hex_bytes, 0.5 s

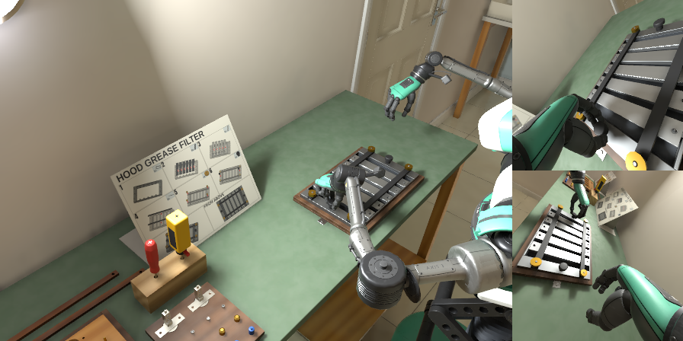R 521 836 1382, 0 100 1, -94 1 -35, 37, tips 15 21 124, 23 73 125, 6 73 125, -10 40 66, -21 39 60. L 248 939 1026, 1 100 0, 27 0 -96, 19, tips 15 -28 124, 24 -63 125, 7 -62 125, -10 -43 56, -22 -42 51. Base. Camera 991, 1 62 78, 100 -1 0

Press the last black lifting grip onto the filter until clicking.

8008008008008008009E18008008008008008008008008008008008008008008007F97FE828800800800F56800800800800800800800800800800800800800800800800800800
